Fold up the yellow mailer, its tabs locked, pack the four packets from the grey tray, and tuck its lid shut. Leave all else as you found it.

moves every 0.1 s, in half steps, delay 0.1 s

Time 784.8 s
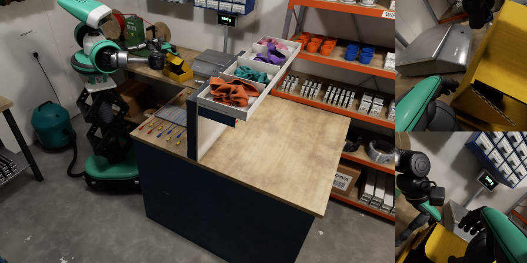C539 R444732779533590530566456560055t515512624i521581626m504582625r488582621l473584609e436692667 L450764802499597474400500503096t515512623i521393624m504394626r487394622l472397603e348728790

Li500501500
hold
L498498498
hold
hold
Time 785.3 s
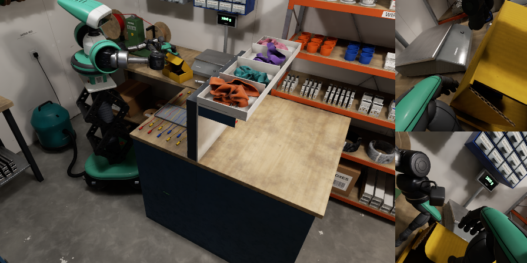C539 R444732779533590530566456560055t515512624i521581626m504582625r488582621l473584609e436692667 L450763802500597474400500503096t515512623i521394624m504394626r487394622l472397603e348729790

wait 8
R502504502498500502500
R504508504498500504500
R507514507495500506500
R509518509493500507500
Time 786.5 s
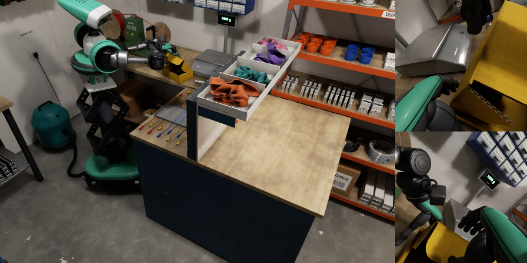C539 R445734779531591528568459561055t515512624i521581626m504582625r488582621l473584609e436693668 L450763802500597474400500503096t515512623i521394624m504394626r487394622l472397603e348729790

R511522509491500509500
R511526507491500509500
R509530507489500511500
R507530509489500511500e496498518
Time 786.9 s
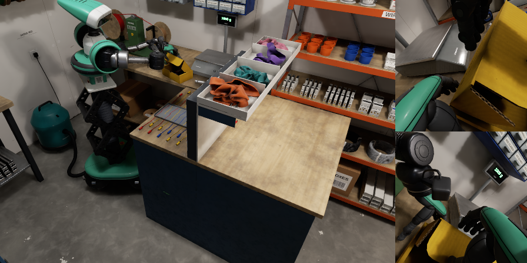C539 R447740781524595521570468564055t515511624i521581626m504582625r488582621l473584609e435694671 L450763802500597474400500503096t515512623i521394624m504394626r487394622l472397603e348729790

R509530507491500511500t500501500e496498516
R507530507491500511500
R507530507491500509500
R506530505493500507500
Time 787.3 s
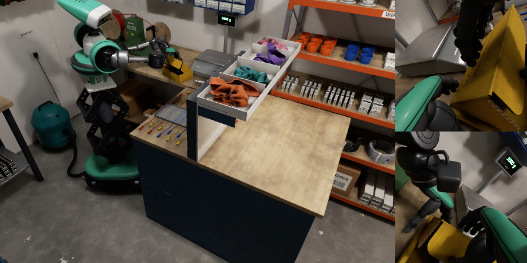C539 R448746782516598514572479566055t515511624i521581626m504582625r488582621l473584609e434694674 L450763802500597474400500503096t515512623i521394624m504394626r487394622l472397603e348728790

R500532500500500502500
R496530496505500494500
R493528491507500491500t501502501
R491526491507500493500
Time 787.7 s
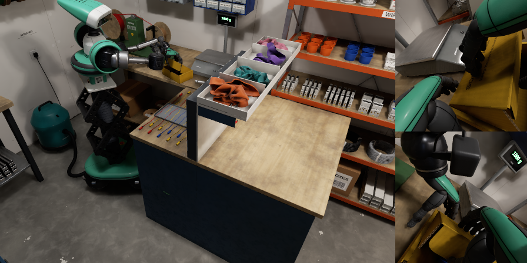C539 R447752782518597516572476565057t515510624i521582626m504583625r488582621l473584609e434698674 L450763802500597474400500503096t515512623i521394624m504394626r487394622l472397603e348728790

R493520493500500502500
R496516496491500509500t500506499i500498500r500496500l500496500
R500510500489500511500t500508499i500496500m500498500r500495500l500495500
R500510500491500511500e499490510
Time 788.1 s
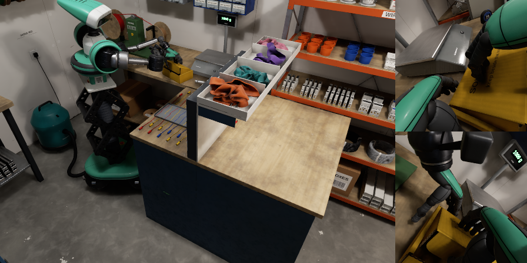C539 R446754781516598514572479566057t515511625i521582625m504584625r488580621l473582609e434698673 L450763802500597474400500503096t515512623i521394624m504394626r487394622l472397603e348728790

Rr500499500
R498512498495500506500
R498514498
hold
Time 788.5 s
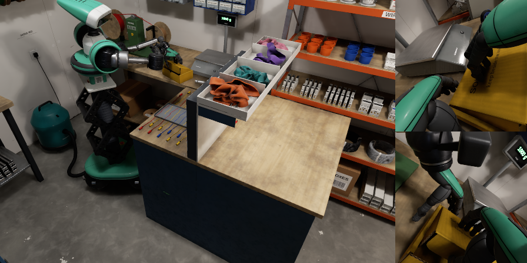C539 R446754781513598512573483566055t515513624i521582626m504584624r487579622l473579609e433697674 L450763802500597474400500503096t515512623i521394624m504394626r487394622l472397603e348728790

hold
Rt500504500i500497500 L502500502
Rt500502500i500498500
Rt500501500m500498501
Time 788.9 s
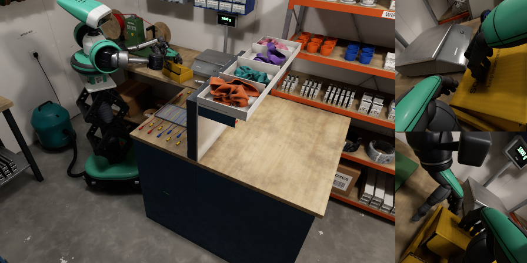C539 R446754781513598512573482566055t515513624i521582626m504584624r487579622l473579609e433697675 L450763802500597474400500503096t515512623i521394624m504394626r487394622l472397603e348728790

Rt500501500i500499500
hold
Rt500504500i500497500
Rt500507500i500496500m500497501
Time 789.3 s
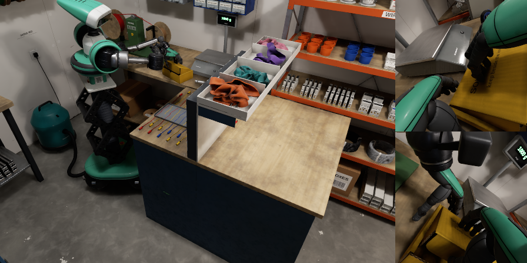C539 R446754781513598511573483566057t515511625i521582625m504584624r487579622l473579609e433697675 L450763802500597474400500503096t515512623i521394624m504394626r487394622l472397603e348728790

hold
hold
hold
Rt500503500i500497500
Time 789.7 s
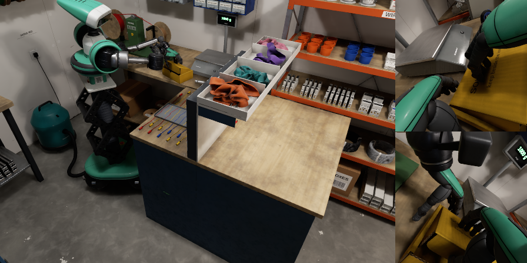C539 R446754781513598512573482566055t515513625i521582625m504584625r487579622l473579609e433697675 L450763802500597474400500503096t515512623i521394624m504394626r487394622l472397603e348728790

Rt500502500i500498500
Rt500501500m500498501
Ri500499500
Ri500498500
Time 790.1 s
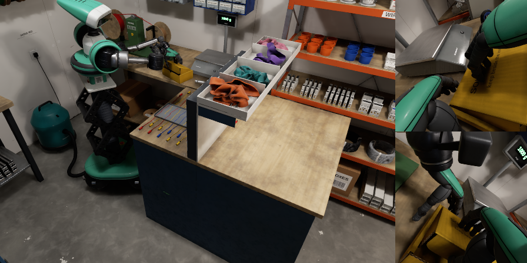C539 R446754781513598511573483566056t515512625i521582625m504584625r487579622l473579609e433697675 L450763802500597474400500503096t515512623i521394624m504394626r487394622l472397603e348728790

Rt501505499i500497499m500497500
Rt501506499i500496500
hold
hold
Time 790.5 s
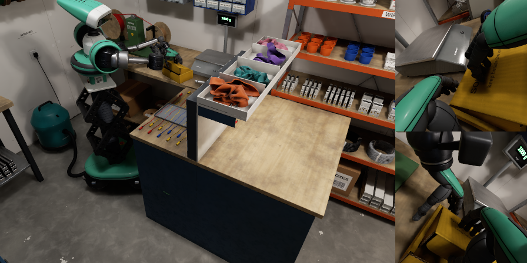C539 R446754781513598511573483566055t515512624i520582625m504584624r487579621l473579609e433697675 L450763802500597474400500503096t515512623i521394624m504394626r487394622l472397603e348728790

Rt500503500i500498500
Rt500502500m500498501
Rt500501500i500499500
Rt500501500
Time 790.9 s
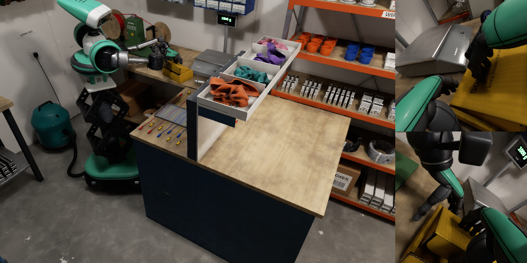C539 R446754781513598511573483566056t515512624i520582625m504584624r487579621l473579609e433697675 L450763802500597474400500503096t515512623i521394624m504394626r487394622l472397603e348728790

hold
Rt500504500i500497500
Rt501506500m501497501
Rt501507500i500496500
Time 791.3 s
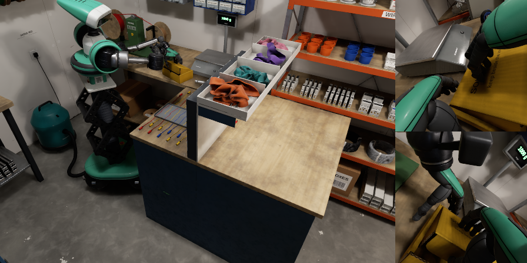C539 R446754781513598511573483566057t515511624i520582625m504584624r487579621l473579609e433697675 L450763802500597474400500503096t515512623i521394624m504394626r487394622l472397603e348728790

hold
hold
Rt500504500i500497500
Rt500502500i500498500m500498501
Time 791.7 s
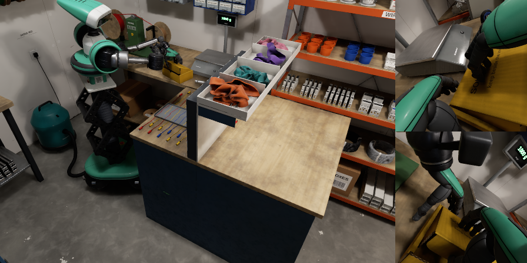C539 R446754781513598511573483566055t515513625i521582625m504584625r488579621l473579609e433697675 L450763802500597474400500503096t515512623i521394624m504394626r487394622l472397603e348728790

Rt500501500i500499500
hold
hold
Rt500505500i500497500
Rt500507499i500496500m500497500
